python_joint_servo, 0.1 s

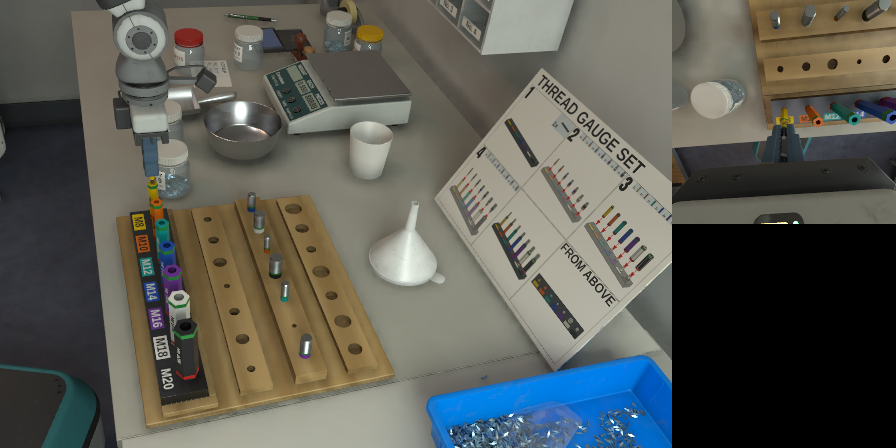R joints -18 24 132 0 24 -4, 423 119 141, 0 0 -100, 37 -93 0, 7. Torso joints 518. Base. Camera 694 -756 782, 2 77 -63, 99 6 10
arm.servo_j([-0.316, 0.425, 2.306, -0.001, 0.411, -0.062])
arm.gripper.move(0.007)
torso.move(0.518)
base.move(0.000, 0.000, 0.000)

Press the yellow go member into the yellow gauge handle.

arm.servo_j([-0.316, 0.442, 2.307, -0.001, 0.394, -0.062])
arm.gripper.move(0.000)
